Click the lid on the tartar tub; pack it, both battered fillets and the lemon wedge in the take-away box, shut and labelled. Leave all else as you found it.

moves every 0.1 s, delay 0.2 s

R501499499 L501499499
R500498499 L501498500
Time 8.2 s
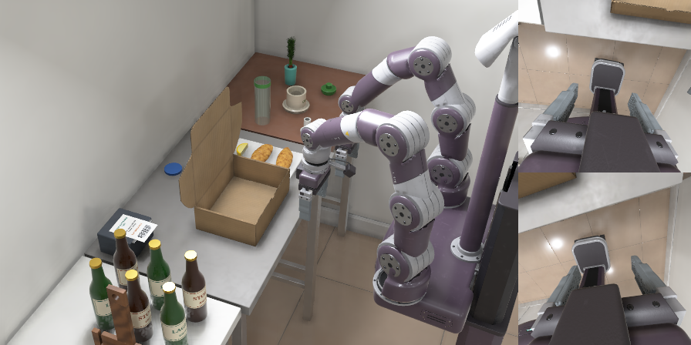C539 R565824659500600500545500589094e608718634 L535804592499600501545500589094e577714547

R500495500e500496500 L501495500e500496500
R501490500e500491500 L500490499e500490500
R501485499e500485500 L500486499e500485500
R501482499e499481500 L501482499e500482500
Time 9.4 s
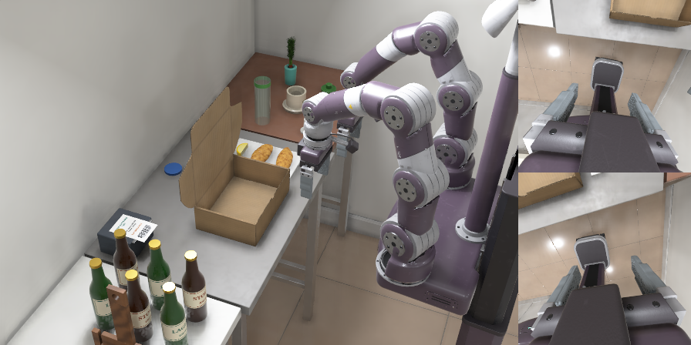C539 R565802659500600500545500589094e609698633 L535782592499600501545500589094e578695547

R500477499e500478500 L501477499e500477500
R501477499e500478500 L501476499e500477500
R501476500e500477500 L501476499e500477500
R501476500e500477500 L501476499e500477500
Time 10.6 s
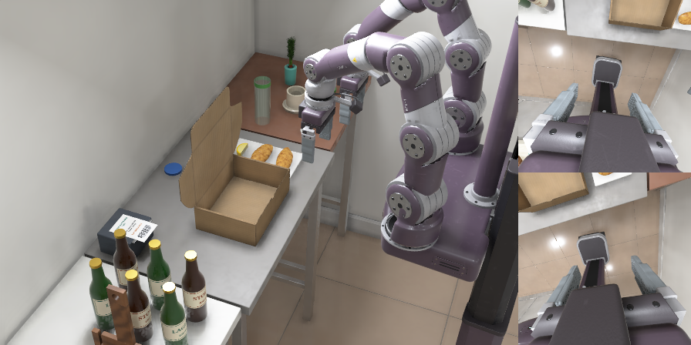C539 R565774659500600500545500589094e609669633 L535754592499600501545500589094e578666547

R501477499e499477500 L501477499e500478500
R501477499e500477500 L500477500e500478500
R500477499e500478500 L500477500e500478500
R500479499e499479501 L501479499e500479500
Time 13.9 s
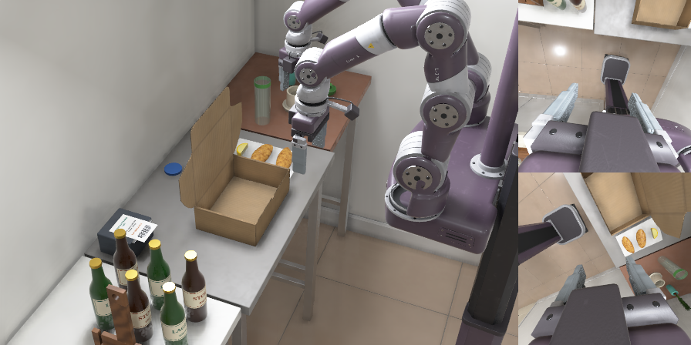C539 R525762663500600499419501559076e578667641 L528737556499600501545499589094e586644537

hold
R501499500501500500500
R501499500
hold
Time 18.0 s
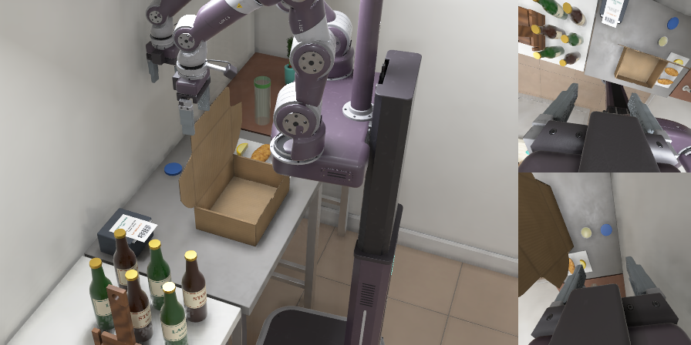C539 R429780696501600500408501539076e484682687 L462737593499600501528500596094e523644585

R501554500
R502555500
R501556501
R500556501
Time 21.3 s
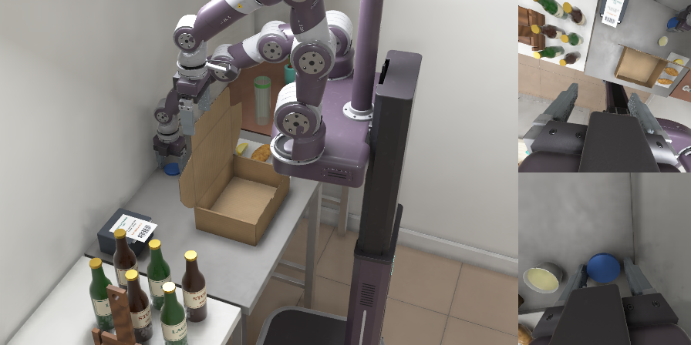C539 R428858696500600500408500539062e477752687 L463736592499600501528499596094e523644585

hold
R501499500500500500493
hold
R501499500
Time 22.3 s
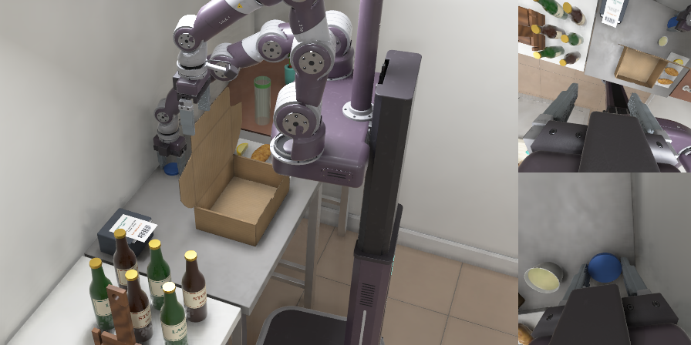C539 R428857695500600500408500539059e476749687 L463736592499600501528499596094e523644585

R512467494
R524471488
R535478482
R540487479
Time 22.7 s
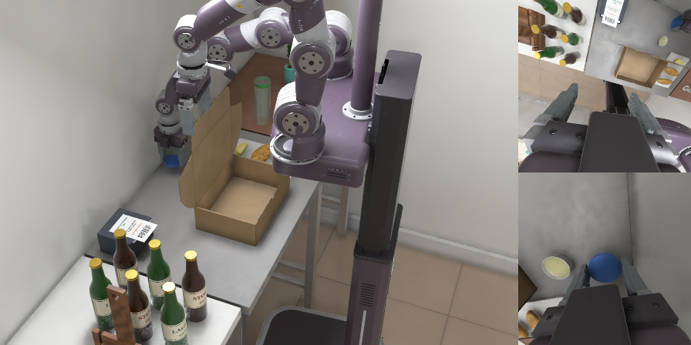C539 R432844693499600500408499540059e473730687 L463736592499600501528499596094e523644585

R538494481
R531497484
R522498489
R513499494
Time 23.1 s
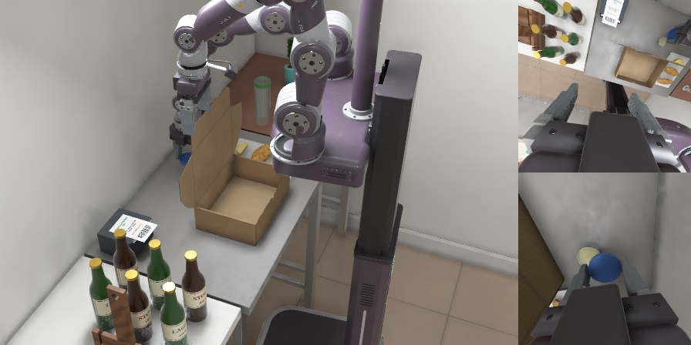C539 R446841686499600500408499539059e475719682 L463736592499600501528499596094e523644585

hold
hold
hold
hold
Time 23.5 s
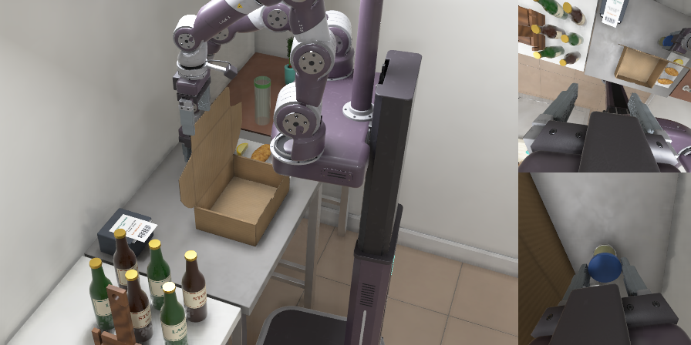C539 R450841684500600500408500539059e475718682 L463736592499600501528499596094e523644585

hold
R500499500
hold
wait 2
R501509500
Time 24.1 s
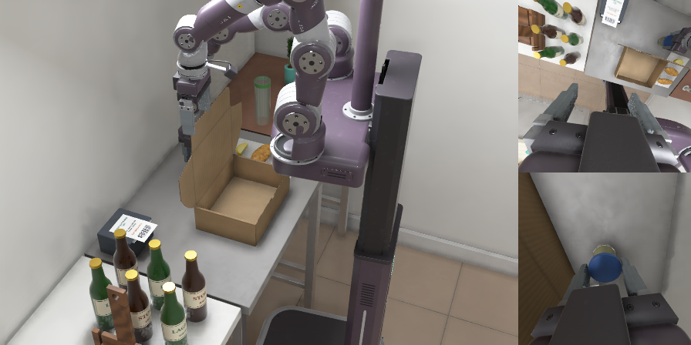C539 R450841684500600500408500539059e475718682 L463736592499600501528499596094e523644585

R501519500
R501521500
R501518500
R501513500
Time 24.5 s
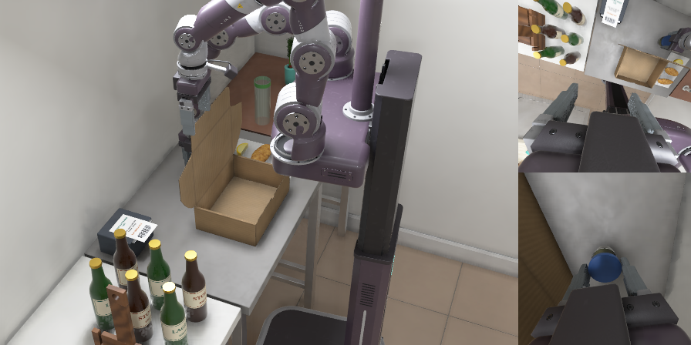C539 R450847684500600500408500539059e475725682 L463736592499600501528499596094e523644585

R501510500
R501507500
R501505500
R501507500
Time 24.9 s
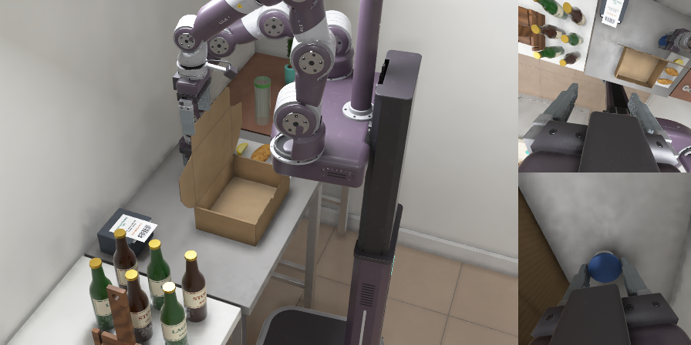C539 R450851684500600500408500539059e475729682 L463736592499600501528499596094e523644585

R500509500
R500509501
R501508501
hold
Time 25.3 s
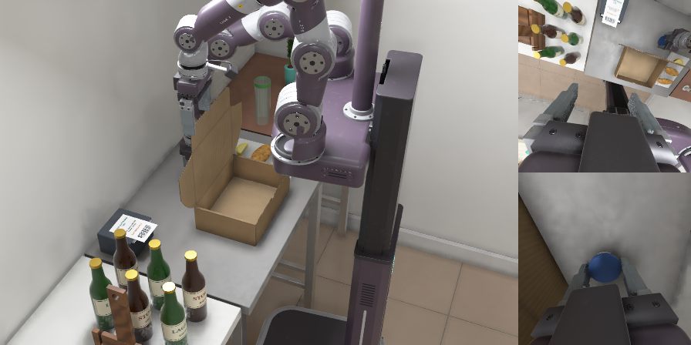C539 R450853683500600500408500539059e475731681 L463736592499600501528499596094e523644585

hold
hold
R501498501
R501487500
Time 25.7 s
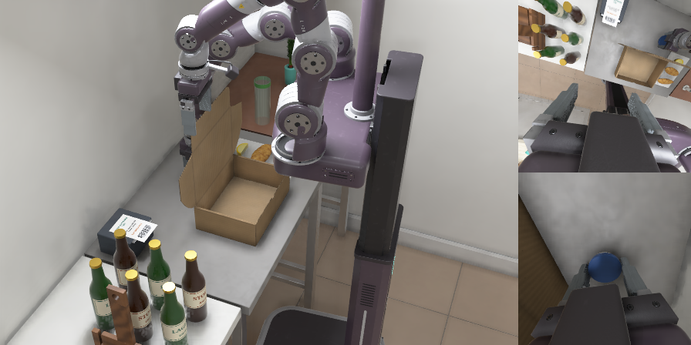C539 R450853683500600500408500539059e475731681 L464736592499600501528499596094e523644585

R499474500
R502464501
R506458506
R509457513
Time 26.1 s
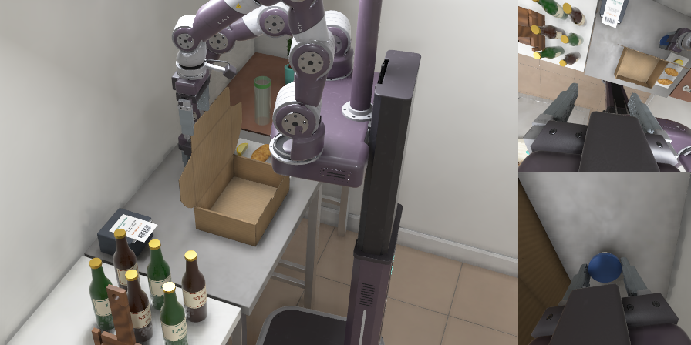C539 R450844684499600500408499539059e475722682 L463736593499600501528499596094e523645585

R517469527
R524483541
R528492548
R529494550
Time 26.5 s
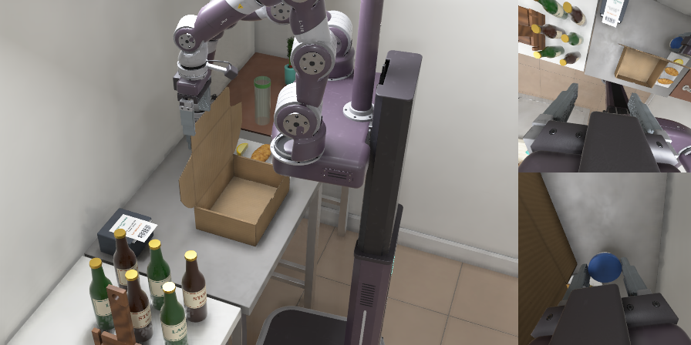C539 R456831694499600500408499539059e479708690 L463736592499600501528499596094e523644585

R530495550
R531494549
R534494544
R540494537
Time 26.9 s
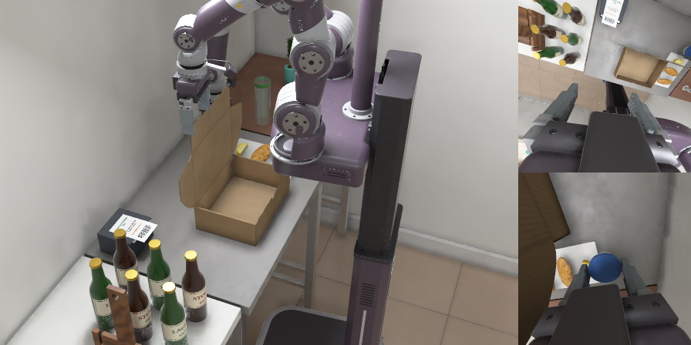C539 R468829715499600500408500539059e486705707 L463736593499600501528499596094e523644585

R548493523
R553493506e520488523 Le499501500
R554493490e514488517 Le500501500
R552493477e514492509
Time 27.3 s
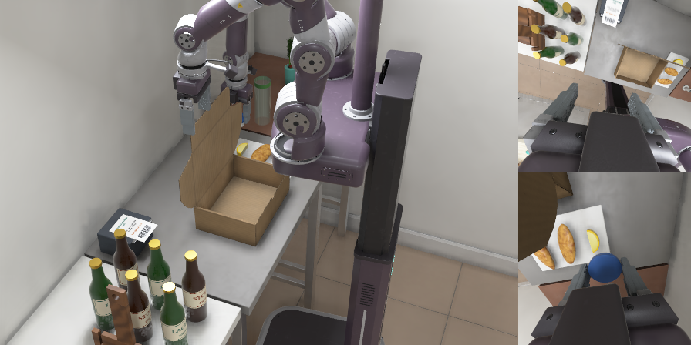C539 R486827726499600501408499539059e495701719 L463736593499600501528499596094e523645585

R545493467e508495499 Le500500500
R537494458
R522495451
R507496446
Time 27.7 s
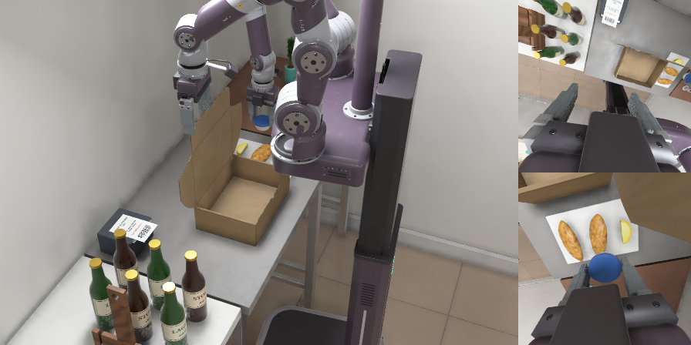C539 R505825713499600501408499539059e498698719 L463736593499600501528500596094e523645585

R494497445
R487498445
R485498445
R485498445
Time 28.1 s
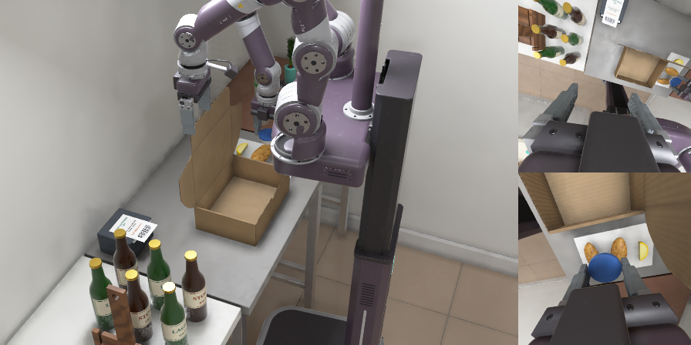C539 R504824691500600502408500539059e487699695 L463736593499600500528500596094e523645585

R484498445
R484498446
R484498446
R483498446
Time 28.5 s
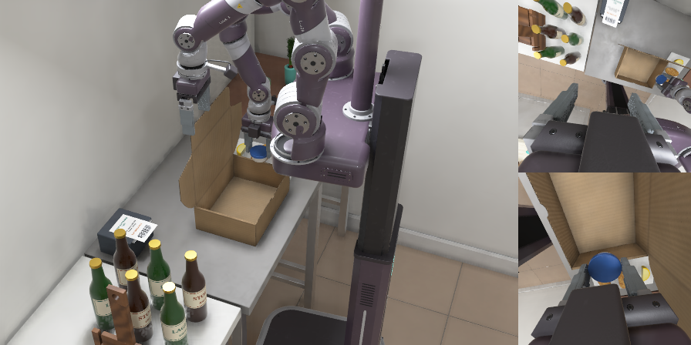C539 R498823667500600501408499539059e484698664 L463736592499600501528500596094e523645585

R483498445499500500500
R484500446
R485505447
R486512451
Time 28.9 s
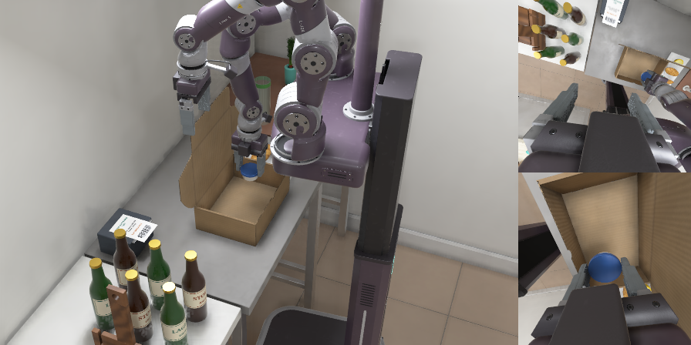C539 R491823644500600501408499540059e490696643 L463736592499600501528500596094e523645585

R491528464
R496542478
R500546490
R502542496
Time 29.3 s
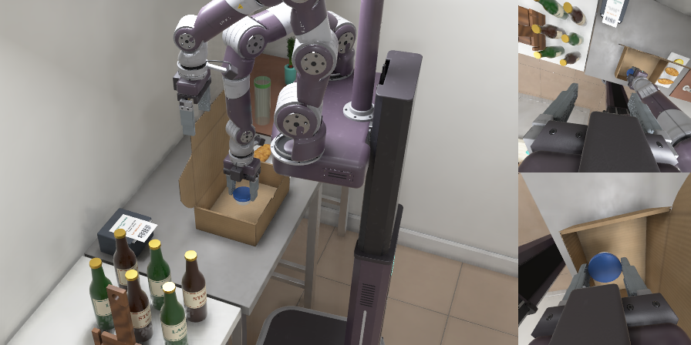C539 R488834628500600501408500539059e492707631 L463736592499600501528499596094e523645585

R503533500
R502524500
R501518500
R500514500
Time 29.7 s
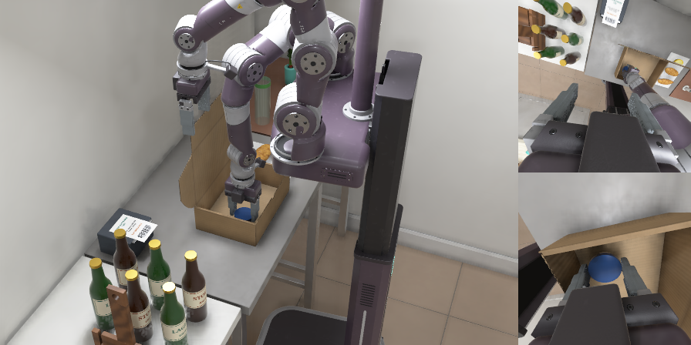C539 R489849627500600500408500539059e492722629 L463736592499600501528499596094e523645585

R500508501
hold
hold
R501500501500500500511
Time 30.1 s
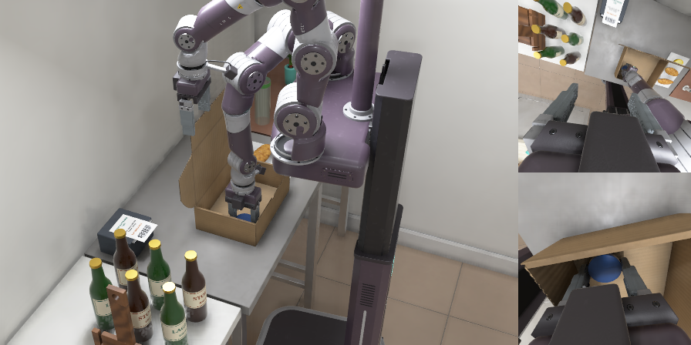C539 R489853627500600500408500539059e492726630 L463736592499600501528499596094e523645585

hold
hold
hold
hold
hold
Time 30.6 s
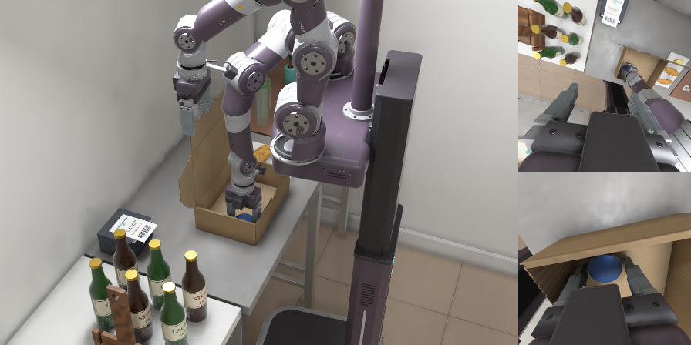C539 R489853627500600500408500539070e492726629 L463736592499600501528499596094e523645585

R501498501
R501489501
R501477500
R500464500500499500500
R501456502500498500500
R503456509500497500500
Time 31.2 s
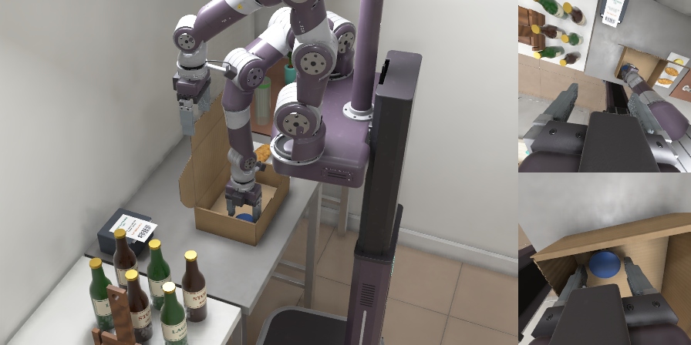C539 R489846627500600500408500539070e492717630 L463736592499600501528499596094e523645585

R506461519501496500500
R510475534501496499500
R513490546500496499500
R515498553500497500500
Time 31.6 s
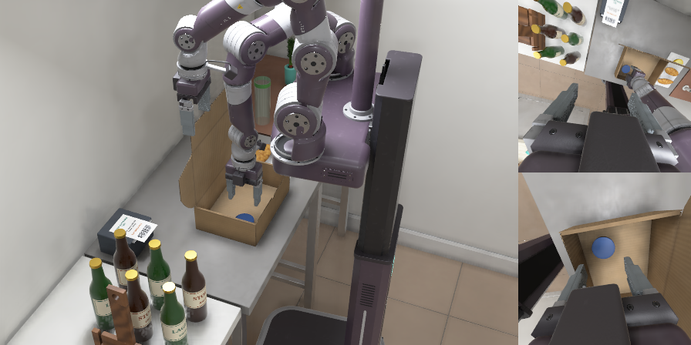C539 R490829632499600500406499535070e492702636 L463736592499600501528499596094e523645585

R515499554500497500500
R516499553501497500500
R516499552501497500500
R516500552501496500500
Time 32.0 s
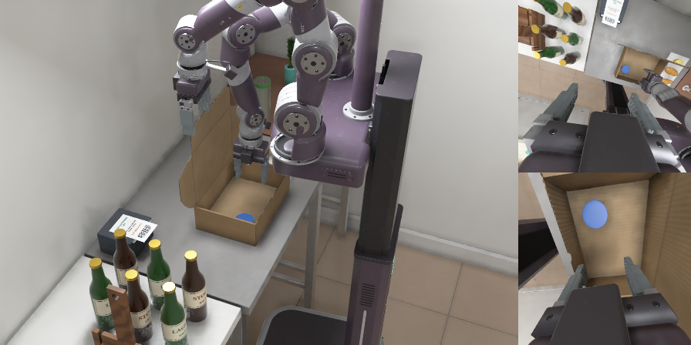C539 R495828654500600499405500530070e486702653 L463736592499600501528499596094e523645585

R516500552501496500500
R518501552501497500500
R521503551501497500500e505509572
R525507548501497500500e513514572
